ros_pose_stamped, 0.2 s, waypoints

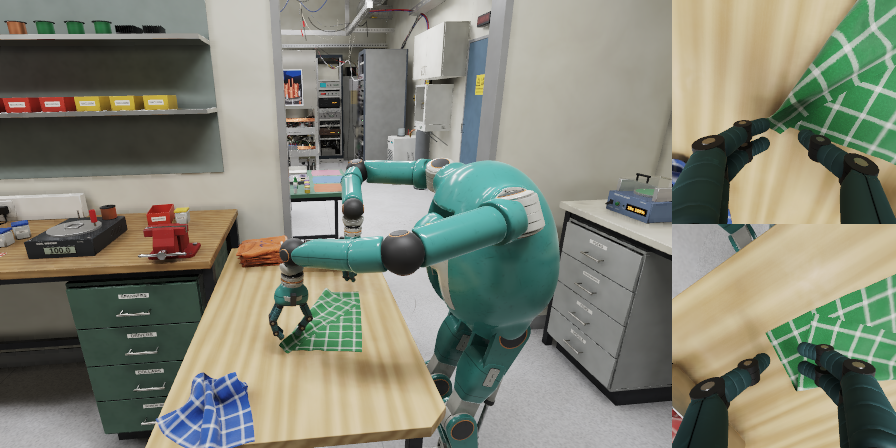R 370 -128 80, 2 2 -100, 49 87 3, 30, tips 0 -24 146, 12 23 147, -12 23 147. L 589 145 58, 10 -1 -100, -99 -11 -10, 30, tips 0 24 146, 12 -23 147, -12 -23 147. Base. Camera 564 1052 668, -11 -94 -32, -99 12 -2
right_pose: {position: {x: 0.3696, y: -0.1280, z: 0.0796}, orientation: {x: 0.251, y: 0.968, z: 0.014, w: 0.004}}
right_gripper: {position: 0.0295}
right_thumb: {thumb_x: 0.0000, thumb_y: -0.0240, thumb_z: 0.1458}
right_index: {index_x: 0.0115, index_y: 0.0227, index_z: 0.1467}
right_middle: {middle_x: -0.0115, middle_y: 0.0227, middle_z: 0.1467}
left_pose: {position: {x: 0.5890, y: 0.1445, z: 0.0579}, orientation: {x: -0.744, y: 0.667, z: -0.038, w: 0.030}}
left_gripper: {position: 0.0303}
left_thumb: {thumb_x: 0.0000, thumb_y: 0.0241, thumb_z: 0.1456}
left_index: {index_x: 0.0115, index_y: -0.0234, index_z: 0.1468}
left_middle: {middle_x: -0.0115, middle_y: -0.0232, middle_z: 0.1465}
base: {forward: 0.0000, left: 0.0000, turn_left: 0.000}

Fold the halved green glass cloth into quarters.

right_pose: {position: {x: 0.3706, y: -0.1260, z: 0.0786}, orientation: {x: 0.226, y: 0.974, z: 0.014, w: 0.004}}
right_thumb: {thumb_x: 0.0000, thumb_y: -0.0235, thumb_z: 0.1458}
right_index: {index_x: 0.0115, index_y: 0.0229, index_z: 0.1467}
right_middle: {middle_x: -0.0115, middle_y: 0.0222, middle_z: 0.1466}
left_pose: {position: {x: 0.5849, y: 0.1435, z: 0.0829}, orientation: {x: -0.775, y: 0.630, z: -0.033, w: 0.023}}
left_gripper: {position: 0.0298}
left_thumb: {thumb_x: 0.0000, thumb_y: 0.0238, thumb_z: 0.1455}
left_index: {index_x: 0.0115, index_y: -0.0235, index_z: 0.1469}
left_middle: {middle_x: -0.0115, middle_y: -0.0228, middle_z: 0.1464}
base: {forward: 0.0001, left: 0.0000, turn_left: 0.000}
